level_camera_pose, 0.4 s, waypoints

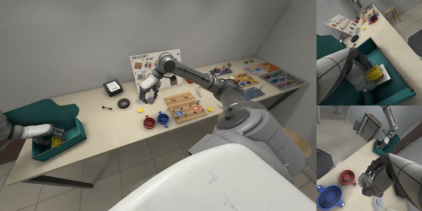R -52 456 434, 0 100 0, -90 0 -44, 42, tips 13 14 134, 26 74 136, 7 72 136, -11 46 60. L -585 594 246, 1 100 1, -80 2 -60, 35, tips 13 -18 134, 26 -70 135, 7 -69 135, -11 -46 60. Base. Camera 629, 0 76 65, 100 0 0
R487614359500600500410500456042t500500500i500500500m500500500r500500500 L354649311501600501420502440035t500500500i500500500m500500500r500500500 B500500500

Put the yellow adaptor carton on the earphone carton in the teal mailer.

R487614359500600500410500456028t499516498i499493497m500494498 L354648311502600501420502440038t500501500i500499500m500498500
